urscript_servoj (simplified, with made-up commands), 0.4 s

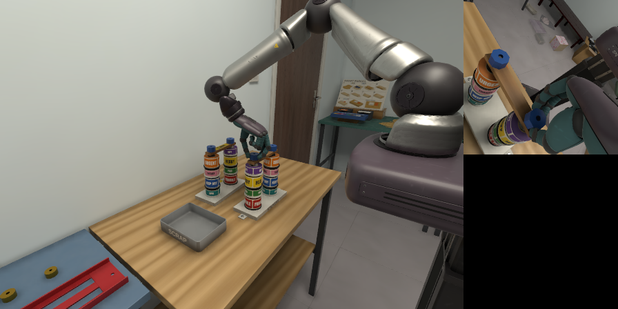R joints 26 58 50 91 135 -93 9, 459 -10 1012, 0 -1 -100, -86 -51 0, 22, tips 13 28 124, 25 66 125, 7 64 125, -10 43 56, -22 42 51. Torso joints 815. Base. Camera 61 599 1283, 59 -73 -35, -78 -63 0
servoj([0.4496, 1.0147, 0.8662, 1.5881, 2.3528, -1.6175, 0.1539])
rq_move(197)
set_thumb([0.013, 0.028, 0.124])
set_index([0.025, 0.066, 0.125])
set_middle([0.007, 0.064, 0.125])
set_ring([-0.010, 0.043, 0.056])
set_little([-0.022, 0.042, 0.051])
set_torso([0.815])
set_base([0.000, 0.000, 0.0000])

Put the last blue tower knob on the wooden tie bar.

servoj([0.4668, 1.0237, 0.8566, 1.5584, 2.4233, -1.6130, 0.2364])
rq_move(144)
set_thumb([0.014, 0.017, 0.124])
set_index([0.025, 0.074, 0.125])
set_middle([0.007, 0.074, 0.125])
set_ring([-0.010, 0.041, 0.060])
set_little([-0.021, 0.040, 0.054])
set_base([0.000, 0.000, -0.0002])
